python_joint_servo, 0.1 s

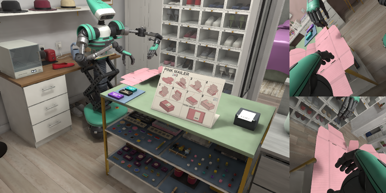R joints 43 40 -38 122 55 -75 -11, 460 -69 954, 21 -5 -98, 45 89 6, 52, tips 15 14 124, 21 81 125, 4 80 125, -12 81 121, -27 82 110. L joints 74 66 -67 92 114 -73 -70, 495 264 954, 10 0 -100, -3 100 -1, 96, tips 15 28 114, 21 -121 115, 4 -122 116, -13 -121 113, -28 -112 96. Torso joints 262. Base. Camera 1798 -1555 1594, -55 71 -44, 79 62 3
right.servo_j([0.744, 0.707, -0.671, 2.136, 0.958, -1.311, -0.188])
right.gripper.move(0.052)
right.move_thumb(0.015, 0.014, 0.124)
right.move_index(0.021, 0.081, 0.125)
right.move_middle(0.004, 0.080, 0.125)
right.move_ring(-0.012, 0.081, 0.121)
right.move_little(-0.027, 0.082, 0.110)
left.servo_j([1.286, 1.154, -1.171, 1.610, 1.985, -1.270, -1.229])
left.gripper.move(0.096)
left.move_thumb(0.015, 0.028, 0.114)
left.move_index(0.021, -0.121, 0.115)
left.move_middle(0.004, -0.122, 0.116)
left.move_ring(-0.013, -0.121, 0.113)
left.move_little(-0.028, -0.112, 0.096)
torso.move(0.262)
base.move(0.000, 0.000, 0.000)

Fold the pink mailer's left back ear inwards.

right.servo_j([0.785, 0.644, -0.689, 2.056, 0.890, -1.352, -0.078])
right.gripper.move(0.047)
right.move_thumb(0.015, 0.023, 0.124)
right.move_index(0.021, 0.077, 0.125)
right.move_middle(0.004, 0.079, 0.125)
right.move_ring(-0.012, 0.076, 0.121)
right.move_little(-0.027, 0.078, 0.110)
left.servo_j([1.310, 1.076, -1.170, 1.589, 1.894, -1.224, -1.223])
left.move_thumb(0.015, 0.021, 0.118)
left.move_index(0.021, -0.107, 0.123)
left.move_middle(0.004, -0.109, 0.124)
left.move_ring(-0.013, -0.109, 0.121)
left.move_little(-0.028, -0.101, 0.103)
